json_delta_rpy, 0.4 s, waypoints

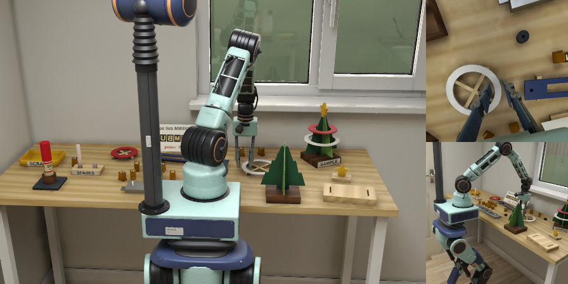R 533 -112 837, 0 1 -100, 0 100 1, 33. Base. Camera -1332 -130 1658, 93 7 -37, 7 -100 -1

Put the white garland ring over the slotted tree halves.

{"arm": {"position": {"x": 0.0, "y": 0.1, "z": -9.7}, "rotation": {"roll": -0.1, "pitch": -0.1, "yaw": 0.0}}, "base": {"forward": -0.2, "left": -0.1, "turn_left": 0.0}}
